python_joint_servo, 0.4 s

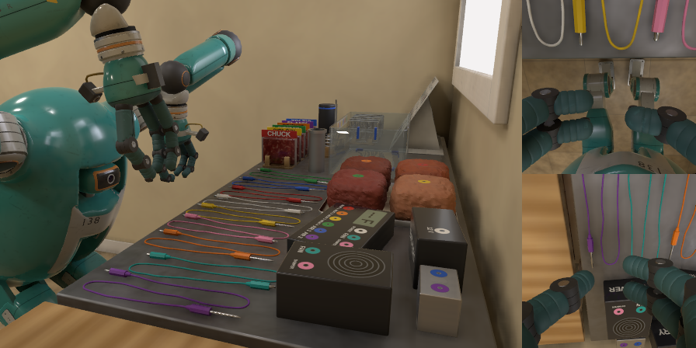R joints 143 91 -84 94 109 -98 -56, 527 -332 205, 21 7 -98, -4 100 6, 22, tips 0 -20 146, 12 19 147, -12 19 147. L joints 151 49 -94 118 -56 78 -2, 346 19 76, -7 6 -100, -8 -99 -6, 22, tips 0 20 130, 12 -19 130, -12 -19 130. Torso joints 347. Base. Camera 863 -832 346, -33 91 -26, 94 34 -1
right.servo_j([2.500, 1.589, -1.471, 1.637, 1.910, -1.716, -0.982])
right.gripper.move(0.022)
right.move_thumb(0.000, -0.020, 0.146)
right.move_index(0.012, 0.019, 0.147)
right.move_middle(-0.012, 0.019, 0.147)
left.servo_j([2.640, 0.858, -1.633, 2.066, -0.976, 1.354, -0.032])
left.gripper.move(0.022)
left.move_thumb(0.000, 0.020, 0.130)
left.move_index(0.012, -0.019, 0.130)
left.move_middle(-0.012, -0.019, 0.130)
torso.move(0.347)
base.move(0.000, 0.000, 0.000)

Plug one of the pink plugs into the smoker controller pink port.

right.servo_j([2.506, 1.593, -1.468, 1.648, 1.912, -1.720, -0.974])
left.servo_j([2.644, 0.863, -1.631, 2.077, -0.974, 1.352, -0.025])
base.move(0.069, -0.037, -0.015)
